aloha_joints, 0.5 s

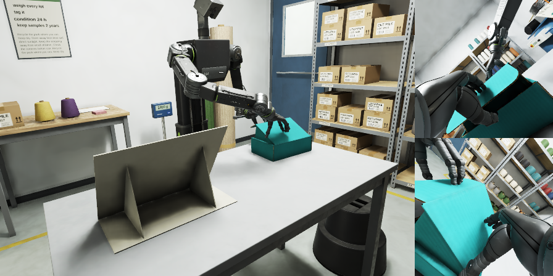R joints 62 26 -85 70 104 -41 -54, 552 -17 919, 3 13 -99, 19 97 13, 81, tips 17 -23 98, 18 88 105, 3 89 105, -11 89 102, -23 86 87. L joints -12 25 -44 113 -75 -36 88, 416 58 924, 71 -16 -68, -67 14 -73, 54, tips 13 -6 105, 18 -73 105, 3 -74 106, -11 -72 102, -23 -74 92. Torso joints 843. Base. Camera 1233 -1080 1281, -71 64 -29, 68 73 -5
[-0.216, 0.441, -0.760, 1.979, -1.315, -0.623, 1.528, 0.68, 0.013, -0.006, 0.105, 0.018, -0.073, 0.105, 0.003, -0.074, 0.106, -0.011, -0.072, 0.102, -0.023, -0.074, 0.092, 1.078, 0.449, -1.481, 1.217, 1.822, -0.712, -0.944, 1.00, 0.017, -0.023, 0.098, 0.018, 0.088, 0.105, 0.003, 0.089, 0.105, -0.011, 0.089, 0.102, -0.023, 0.086, 0.087, 0.843, 0.000, 0.000, 0.000]

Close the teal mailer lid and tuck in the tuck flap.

[-0.234, 0.456, -0.775, 1.976, -1.463, -0.614, 1.655, 0.65, 0.013, -0.007, 0.105, 0.018, -0.072, 0.105, 0.003, -0.070, 0.105, -0.010, -0.073, 0.102, -0.023, -0.075, 0.092, 1.172, 0.361, -1.563, 1.106, 1.732, -0.689, -0.874, 1.00, 0.014, -0.011, 0.103, 0.018, 0.089, 0.105, 0.003, 0.090, 0.105, -0.010, 0.089, 0.102, -0.023, 0.087, 0.087, 0.843, 0.000, 0.000, 0.000]
